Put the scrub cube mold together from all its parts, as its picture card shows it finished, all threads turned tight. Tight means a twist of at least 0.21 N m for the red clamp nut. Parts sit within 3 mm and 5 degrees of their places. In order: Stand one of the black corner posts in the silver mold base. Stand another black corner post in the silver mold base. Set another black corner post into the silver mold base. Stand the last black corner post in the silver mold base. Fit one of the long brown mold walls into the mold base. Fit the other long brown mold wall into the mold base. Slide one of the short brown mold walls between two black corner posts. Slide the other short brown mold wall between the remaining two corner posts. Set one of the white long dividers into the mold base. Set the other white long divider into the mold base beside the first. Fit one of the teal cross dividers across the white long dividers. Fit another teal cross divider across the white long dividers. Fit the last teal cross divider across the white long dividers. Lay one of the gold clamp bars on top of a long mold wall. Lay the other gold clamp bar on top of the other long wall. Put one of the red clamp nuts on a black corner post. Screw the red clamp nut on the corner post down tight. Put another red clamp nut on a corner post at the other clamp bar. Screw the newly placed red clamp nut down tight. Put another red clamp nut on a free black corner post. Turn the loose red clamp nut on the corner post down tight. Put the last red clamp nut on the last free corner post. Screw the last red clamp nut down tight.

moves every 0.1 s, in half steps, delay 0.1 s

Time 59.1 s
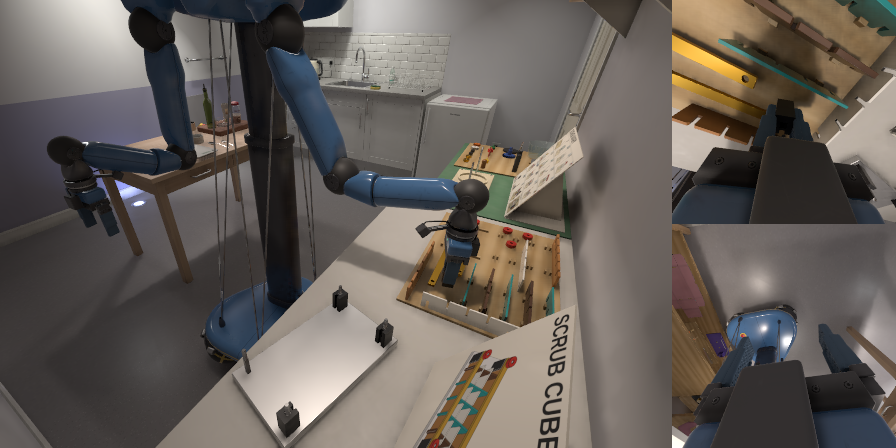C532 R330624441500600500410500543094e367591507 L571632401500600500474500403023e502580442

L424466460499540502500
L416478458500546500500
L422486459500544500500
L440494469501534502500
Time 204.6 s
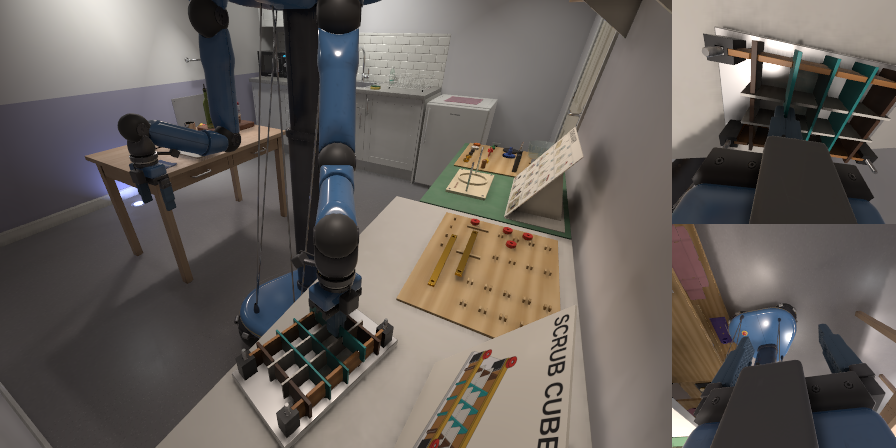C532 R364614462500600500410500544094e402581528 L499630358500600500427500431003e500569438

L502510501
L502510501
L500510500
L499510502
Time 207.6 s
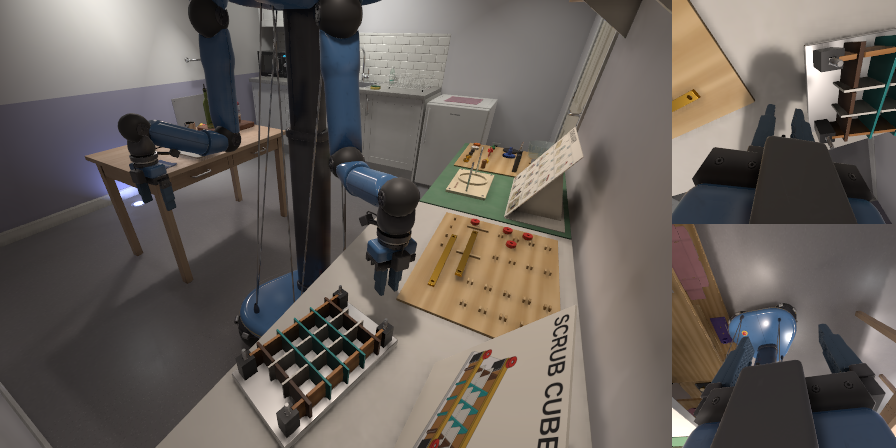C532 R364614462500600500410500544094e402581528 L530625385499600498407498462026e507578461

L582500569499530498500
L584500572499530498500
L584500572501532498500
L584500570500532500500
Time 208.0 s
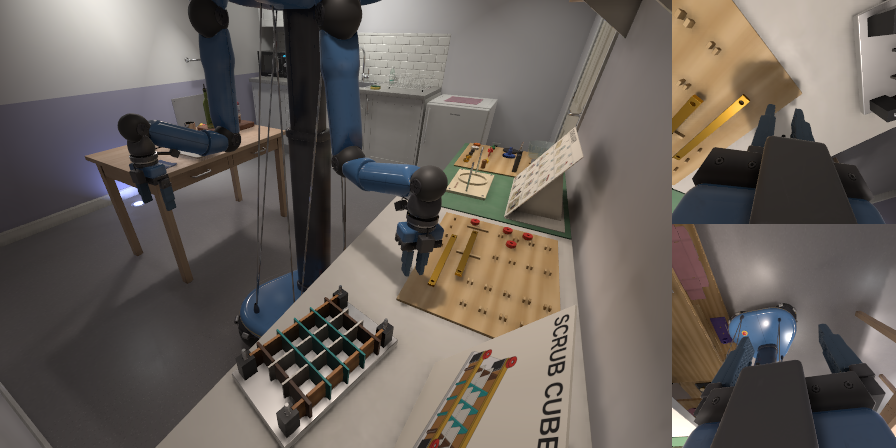C532 R364614462500600500410500544094e402581528 L549625400499600497401498485026e509580469

R500500500 L582500569498532499500
L582500569499532498500
L584500570501532498500
L584500570501532498500
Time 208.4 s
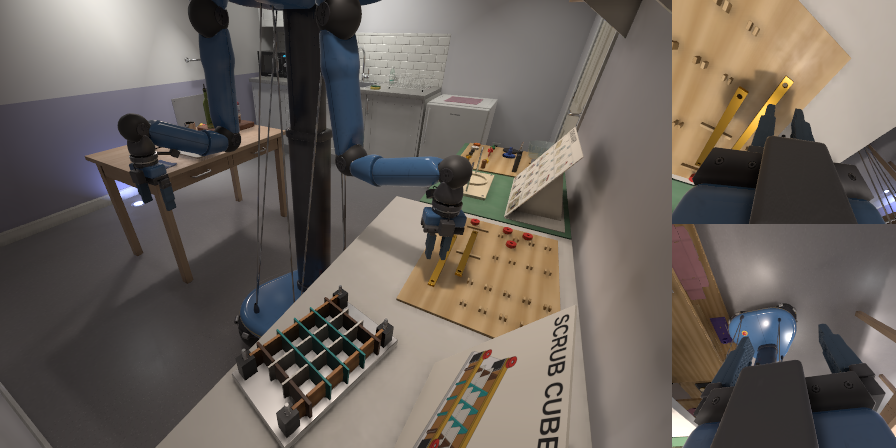C532 R364614462500600500410500544094e402581528 L567625416498600496401498510026e511580472

L585500568499532498500
L585502568499532498500
L584508570499532498500
L579518566501530498500
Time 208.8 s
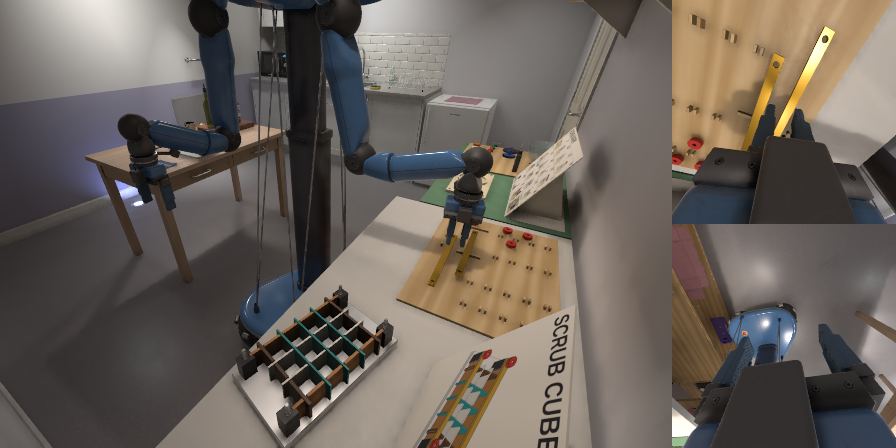C532 R364614462500600500410500544094e402581528 L585625431497600495406499534026e518579473

L570528555501524498500
L553536542501516498500
L532540526
L518534511
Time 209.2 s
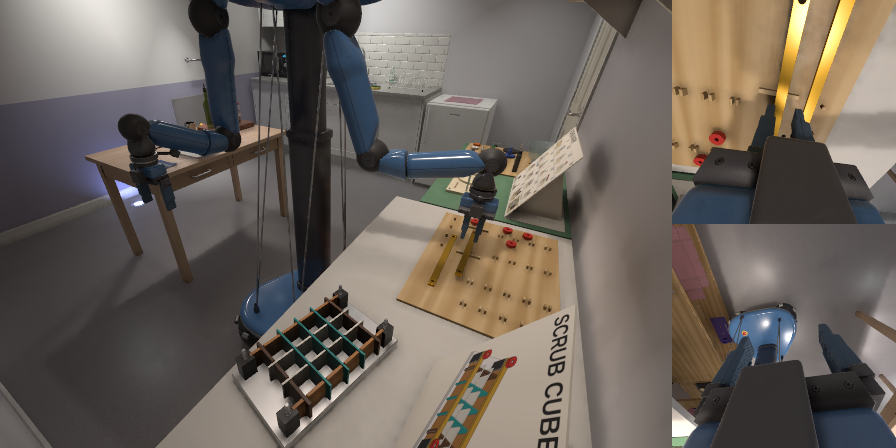C532 R364614462500600500410500544094e402581528 L600631443497600495414500551026e527577474

L507522504
L502510501
L500504500
hold
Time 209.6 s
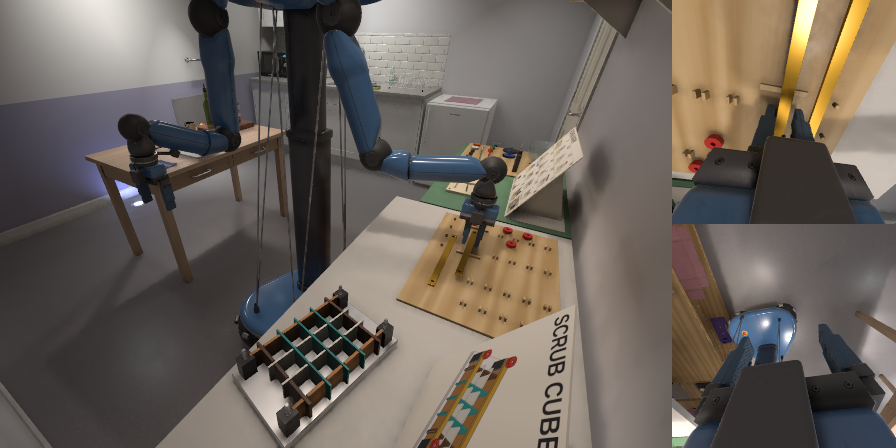C532 R364614462500600500410500544094e402581528 L603636445497600495414500551026e528576474

hold
L498508499
L499514498498502499500
L499516498
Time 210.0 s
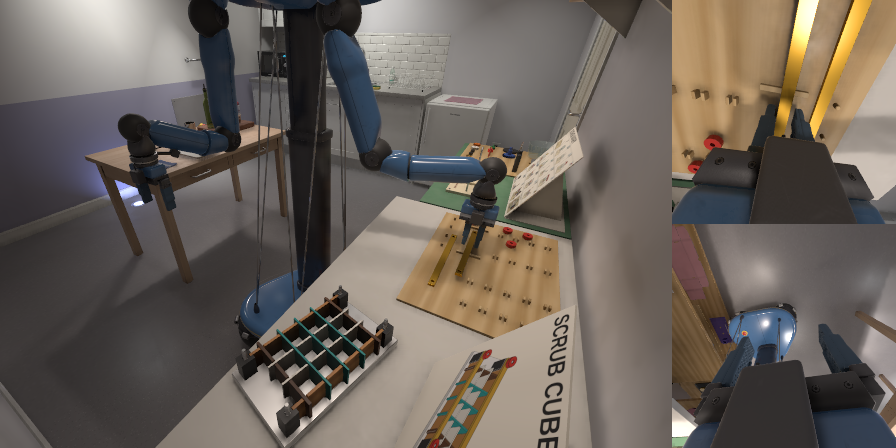C532 R364614462500600500410500544094e402581528 L603637445498600495414500551026e528576474

L500514500
L500510500
hold
L500500500
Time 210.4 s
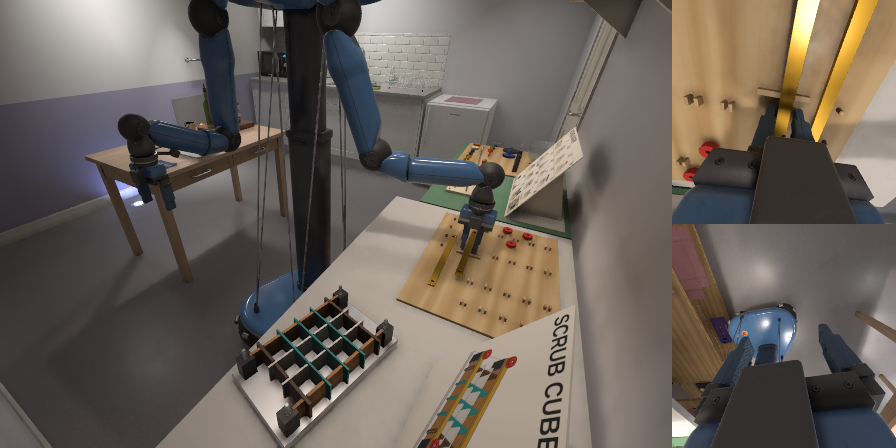C532 R364614462500600500410500544094e402581528 L602641445498600495414501552026e528576474

L500500500500500500474
hold
hold
hold
hold
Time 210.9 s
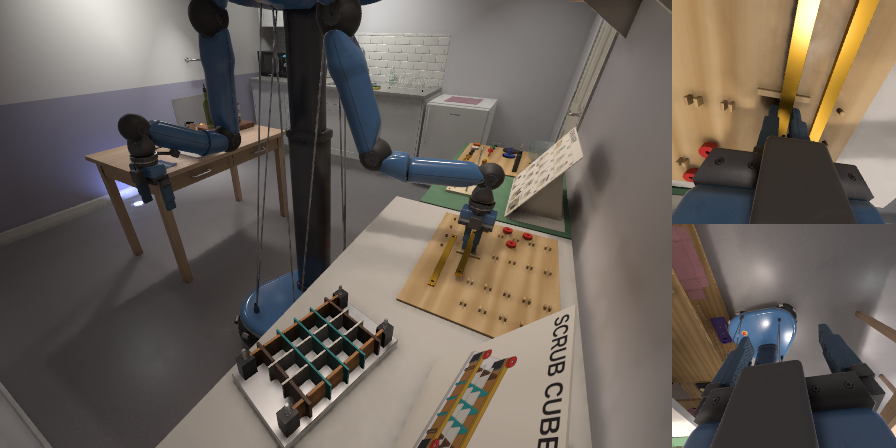C532 R364614462500600500410500544094e402581528 L602641445498600495414501552017e528576474

hold
L498482499
L493464496
L481452486
L465448478
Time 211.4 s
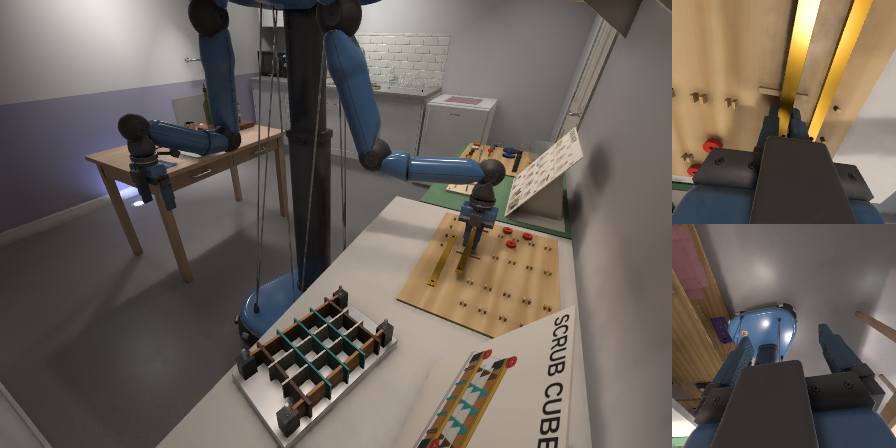C532 R364614462500600500410500544094e402581528 L602637444498600495414501552017e528576474

L444452463500502500500
L426460452500506500500
L416470445502506501500
L413480442502506501500
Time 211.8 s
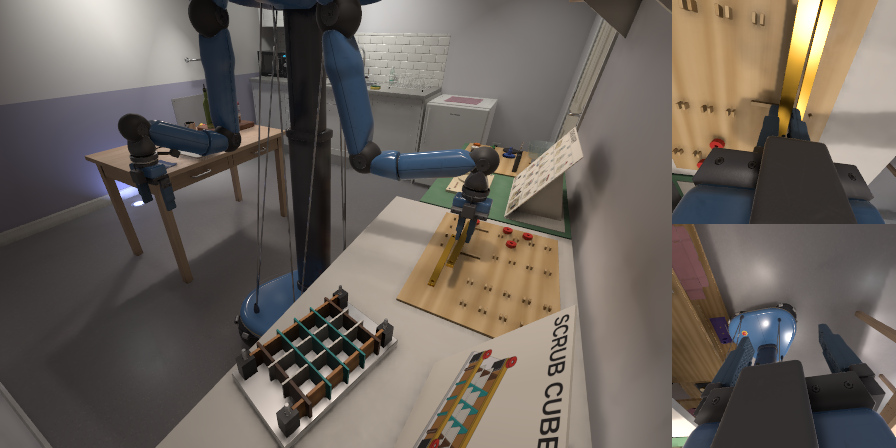C532 R364614462500600500410500544094e402581528 L590627437499600495415501553017e520579474

L411490441500506500500
L411494441499506502500
L411496441499506502500
L411498439500506500500
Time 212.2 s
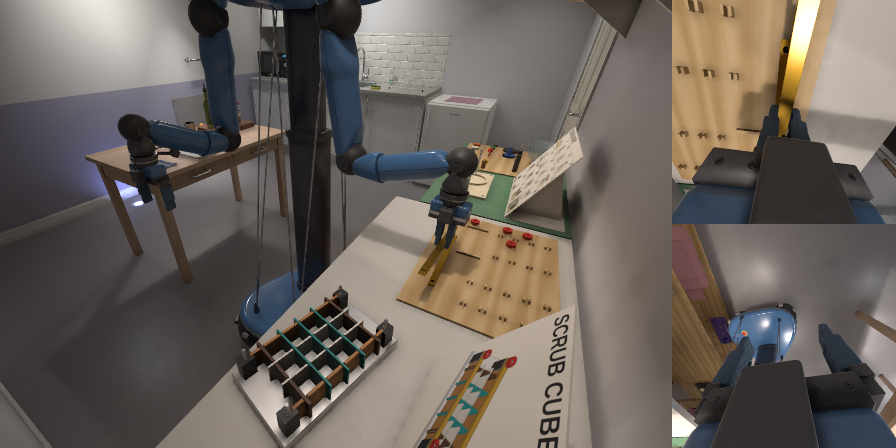C532 R364614462500600500410500544094e402581528 L571624424499600496418501557017e510580475

L409498439500506500500
L409496439500508500500
L411498441500508500500
L411498441499506502500
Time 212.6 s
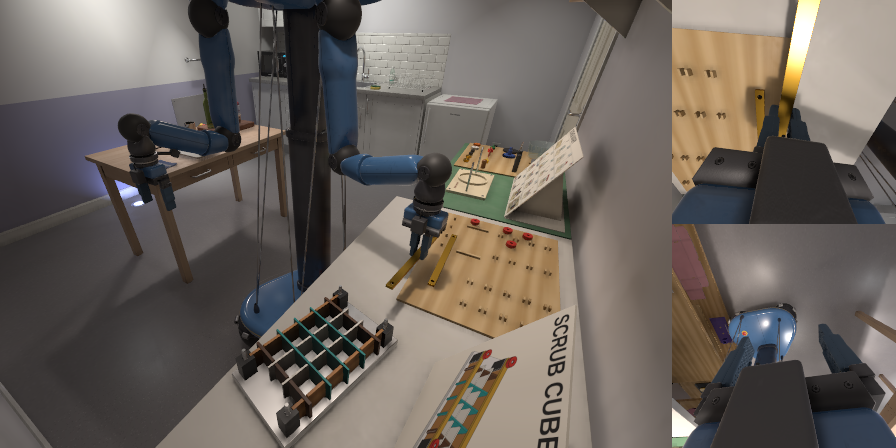C532 R364614462500600500410500544094e402581528 L551623411499600497421501561017e505581476

L411498439499506502500
L411498439500506500500
L411498439500506500500
L409496439500506500500
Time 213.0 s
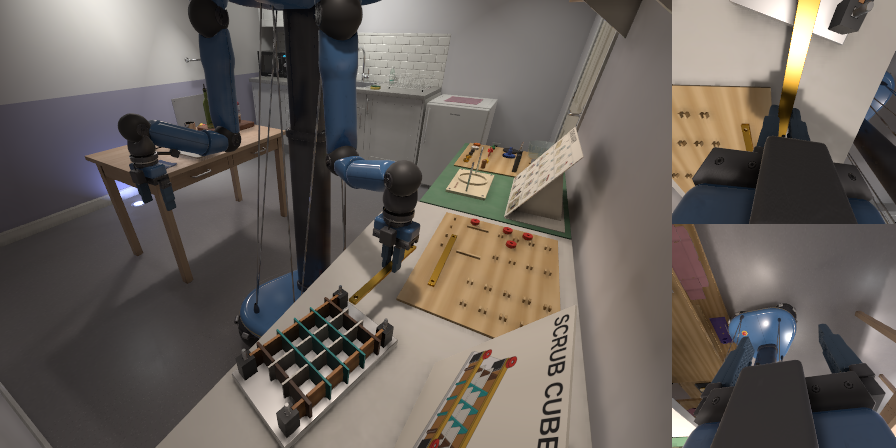C532 R364614462500600500410500544094e402581528 L531622398500600498424501565017e504581473

L409496439499506502500
L409498439499506502500
L409498439502506501500
L411496439502506501500
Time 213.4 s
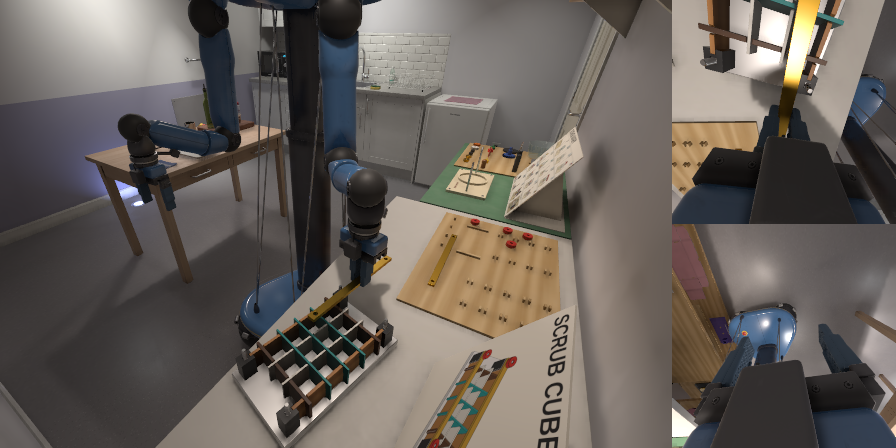C532 R364614462500600500410500544094e402581528 L511622385500600498427501568017e502579464

L413496440500506500500
L416496443500506500500
L428496453499504502500
L448496464499502502500
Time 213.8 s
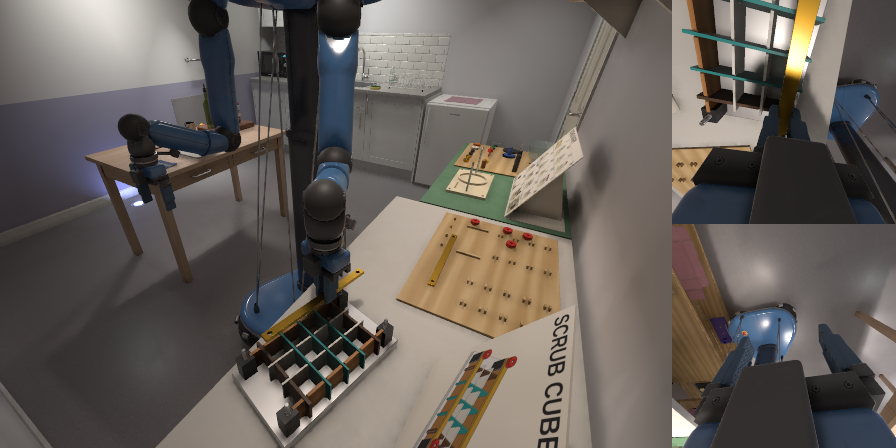C532 R364614462500600500410500544094e402581528 L492622372501600500430501571017e498575451

L469498479
L484498489
L495498496
hold
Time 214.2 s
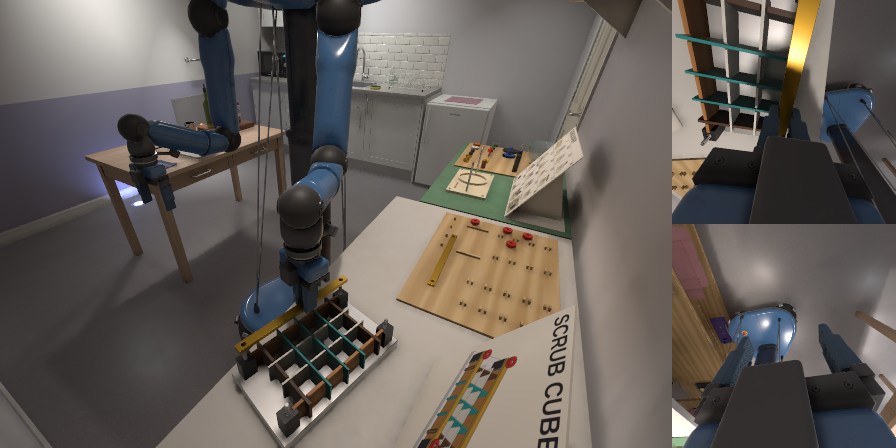C532 R364614462500600500410500544094e402581528 L484621367500600500431500572017e495573446

hold
hold
L499502502498502499500
L499506502
L500508500500502500500
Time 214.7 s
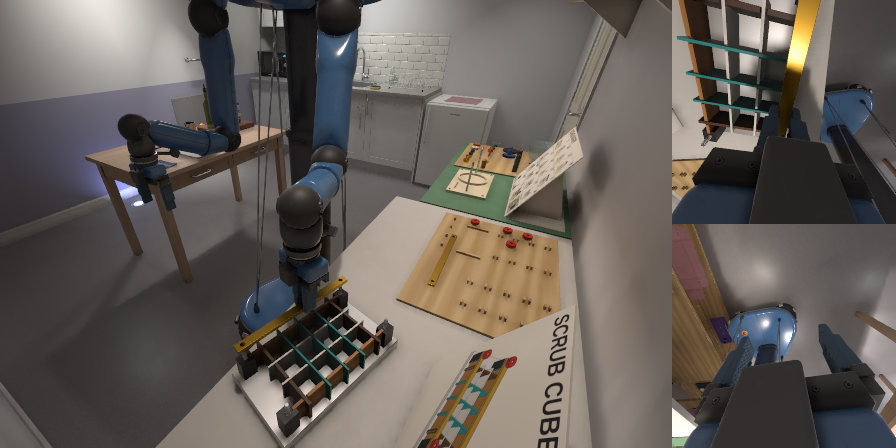C532 R364614462500600500410500544094e402581528 L484621367500600499431501573017e495573446

L502506501
L500504500
L500504500
L500504500
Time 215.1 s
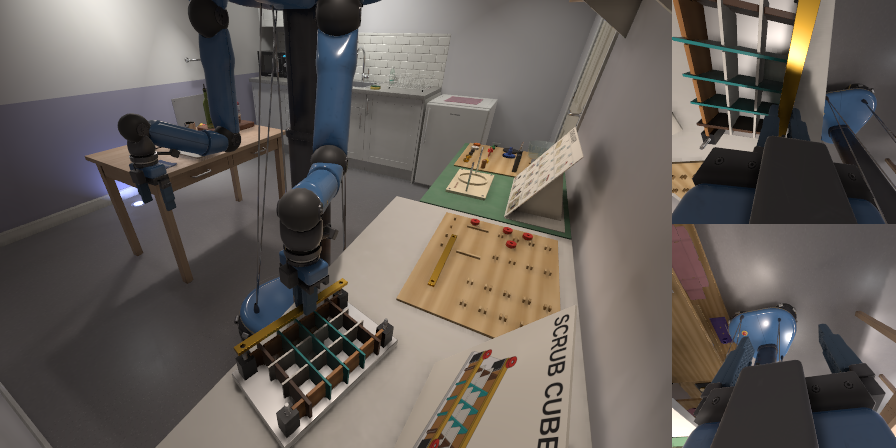C532 R364614462500600500410500544094e402581528 L484623367500600499432501573017e495573446

L500504500
L499504502
L499506502
L500508500
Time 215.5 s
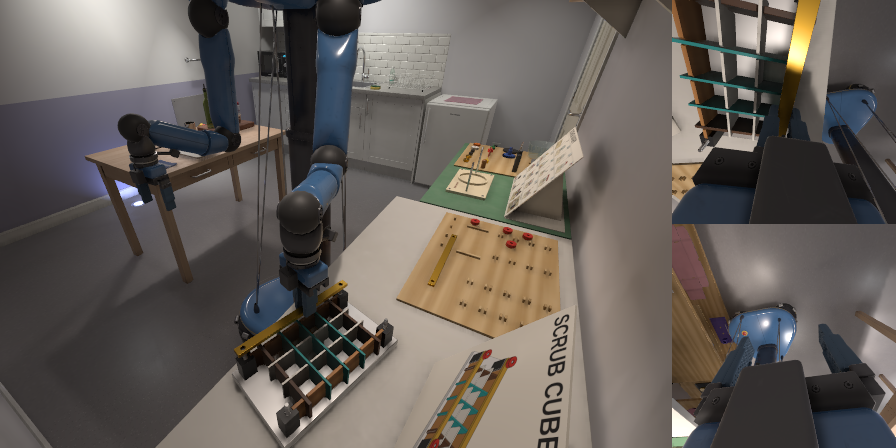C532 R364614462500600500410500544094e402581528 L484624367500600499432501573017e495573446

L500510500
L500508500
L501508502
L501510502
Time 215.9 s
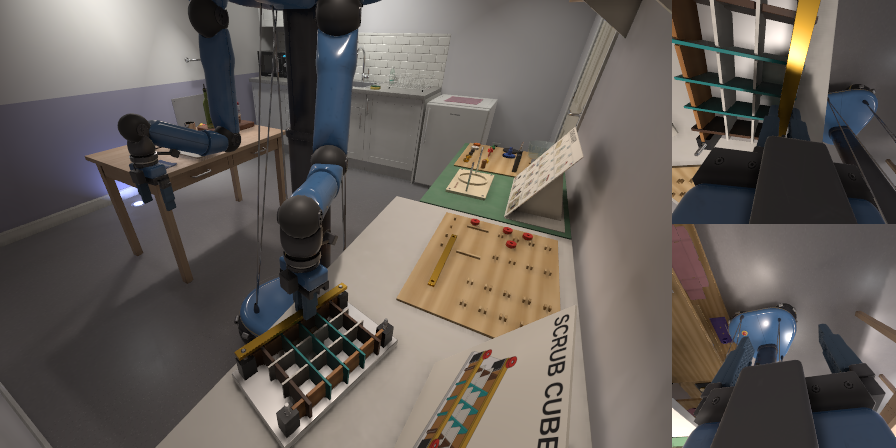C532 R364614462500600500410500544094e402581528 L483626367500600499432501573017e495573446

L500510500
L500508500
L500506500
L500504500
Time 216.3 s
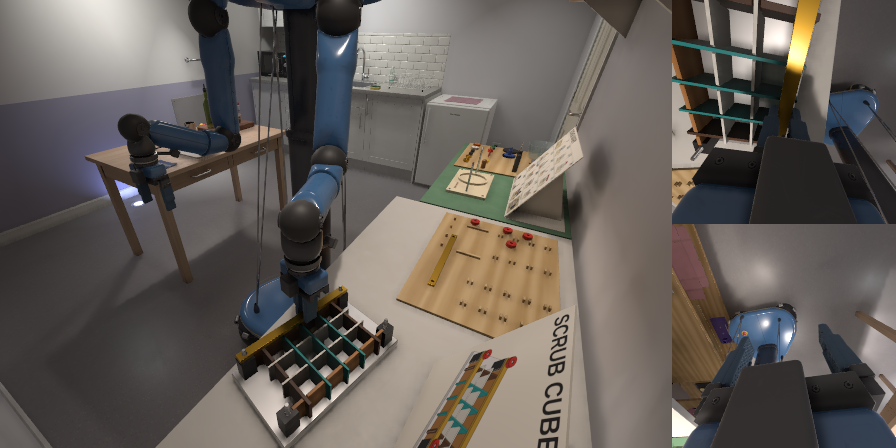C532 R364614462500600500410500544094e402581528 L484629367500600499432501573017e495573446

hold
hold
L500500500498500499510
L500500500498500499508
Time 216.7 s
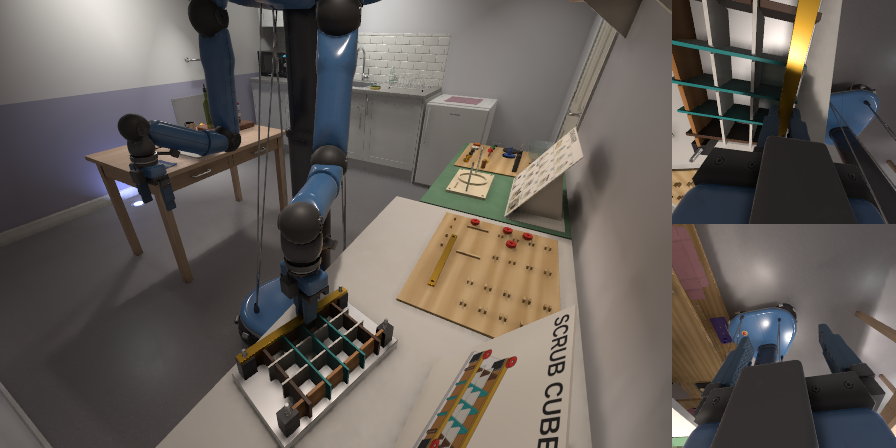C532 R364614462500600500410500544094e402581528 L484629367500600499432501573017e495573446

L499500502500500500500
hold
L500498500
L500486500
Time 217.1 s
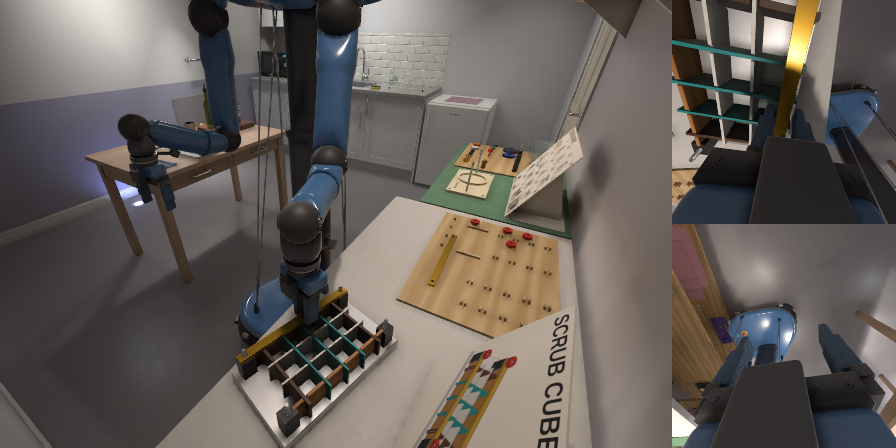C532 R364614462500600500410500544094e402581528 L483629367501600499432501573026e495573447

L504472501
L514466508
L526468518
L546476534500498500500
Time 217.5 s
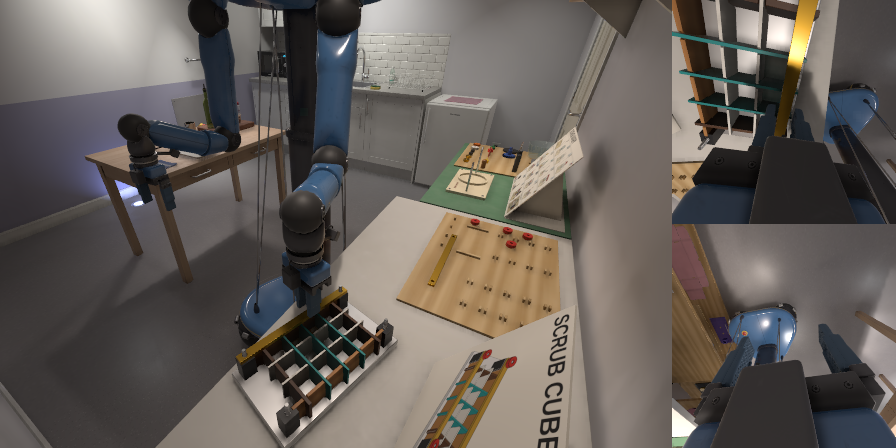C532 R364614462500600500410500544094e402581528 L486624368501600499432501573025e495574447

L568482546500494500500
L580490554500492500500
L586496558500492500500
L586500558502492501500
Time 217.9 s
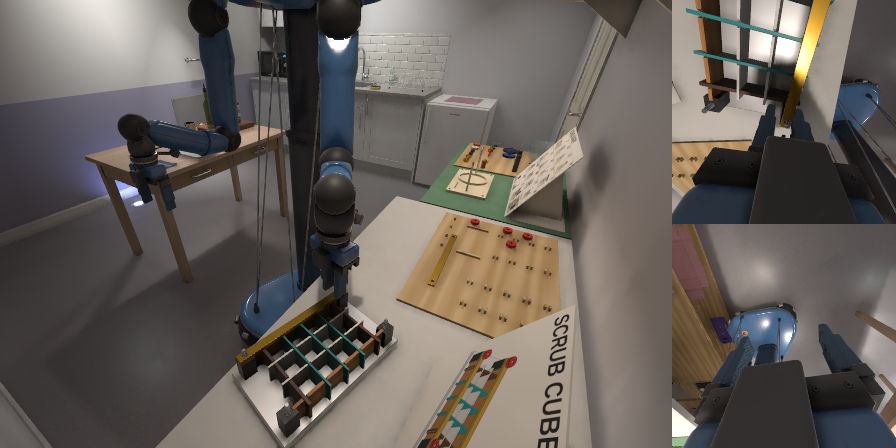C532 R364614462500600500410500544094e402581528 L501620378500600498429501570025e500577456

L586500558502492501500
L586500558501492498500
L585500559501492498500
L586500558500492500500
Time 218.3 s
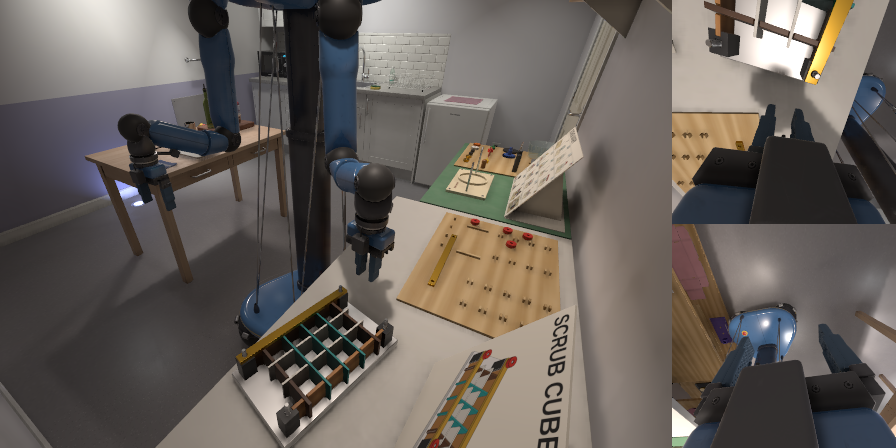C532 R364614462500600500410500544094e402581528 L520620391500600499424501565025e503580467

L586500558500492500500
L586500558502492499500
L586500558502492499500
L588502556501492498500
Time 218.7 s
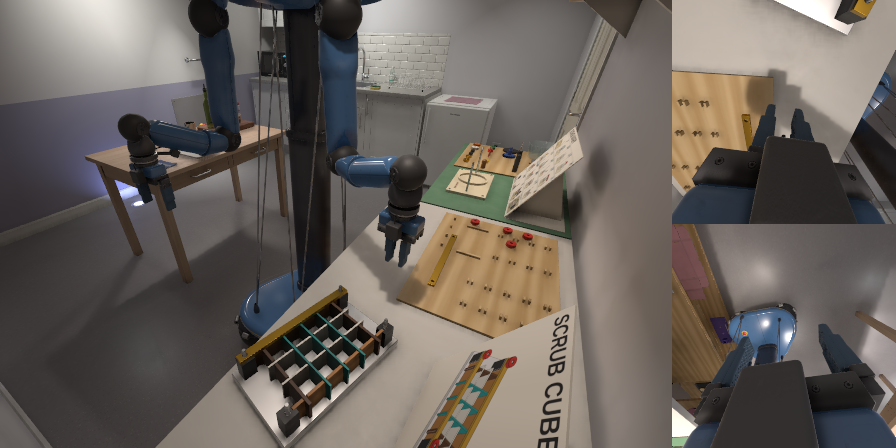C532 R364614462500600500410500544094e402581528 L539620404500600499421500561025e504581474

L588504556501492498500
L586508558501492498500
L586512556500492500500
L584522555500492500500
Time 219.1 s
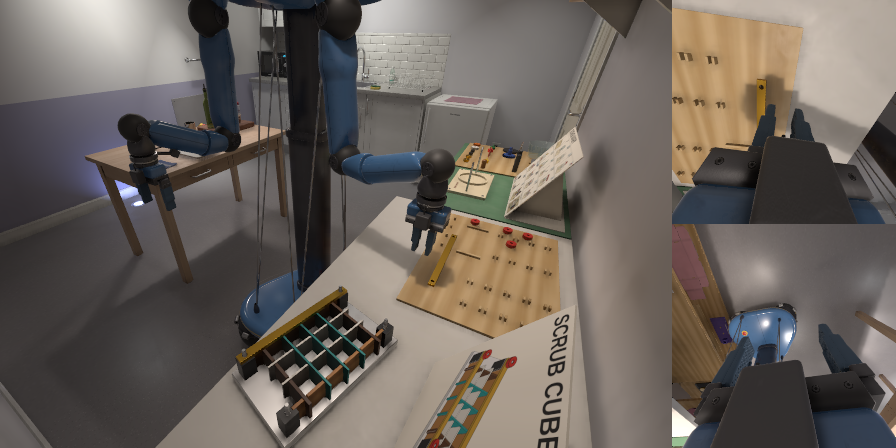C532 R364614462500600500410500544094e402581528 L558622417500600499417500556025e506581476

L581530552502492499500
L569540542
L551550533501496498500
L532552519
